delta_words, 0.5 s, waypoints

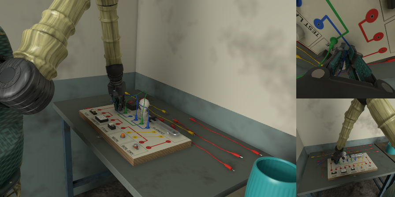R -129 503 1313, 8 95 30, -96 0 28, 11. Base. Camera 566, 2 33 95, 100 -5 0

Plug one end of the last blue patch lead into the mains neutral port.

R down 3 tipnear 1 close 11 B500500500
